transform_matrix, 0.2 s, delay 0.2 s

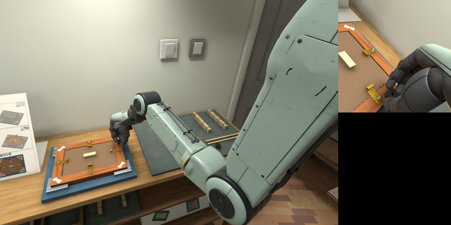R 594 90 87, 5 8 -100, 98 18 7, 15, tips 20 40 148, 31 74 150, 8 73 150, -13 51 67. Base. Camera 6 258 588, 71 -48 -52, -53 -85 5
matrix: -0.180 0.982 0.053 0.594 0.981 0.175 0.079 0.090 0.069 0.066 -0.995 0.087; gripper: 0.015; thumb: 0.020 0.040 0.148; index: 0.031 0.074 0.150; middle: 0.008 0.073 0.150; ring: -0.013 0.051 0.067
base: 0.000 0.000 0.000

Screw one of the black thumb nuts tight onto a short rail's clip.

matrix: -0.178 0.983 0.050 0.591 0.981 0.174 0.082 0.099 0.072 0.064 -0.995 0.086; gripper: 0.000; thumb: 0.020 0.056 0.143; index: 0.029 0.065 0.147; middle: 0.008 0.065 0.147; ring: -0.013 0.051 0.068
